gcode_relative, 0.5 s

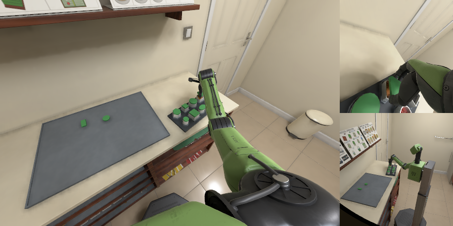R 666 -432 85, -3 -3 -100, 78 -62 0, 44, tips 13 17 124, 24 75 125, 6 76 126, -10 44 55. Base. Head -18 48. Camera 125 -24 592, 64 -21 -74, -31 -95 0

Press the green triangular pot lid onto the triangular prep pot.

G91 G1 X-0.3 Y-0.4 Z-24.8 A0.2 B0.0 C0.1 S29.6
M100 (thumb) 1.2 0.2 -0.1
